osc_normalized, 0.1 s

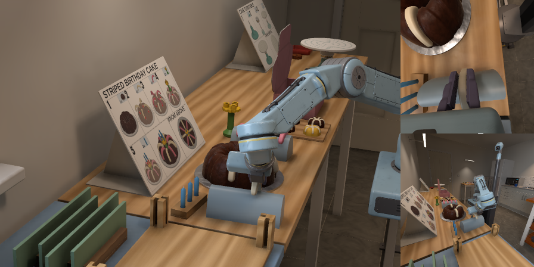R 434 469 90, 4 -61 -79, -100 -7 0, 17. Base. Camera 124 1935 753, 29 -89 -35, -95 -32 4

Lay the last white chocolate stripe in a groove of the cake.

[0.055, -0.057, 0.045, -0.001, 0.000, 0.101, 0.62, 0.000, 0.000, 0.000]
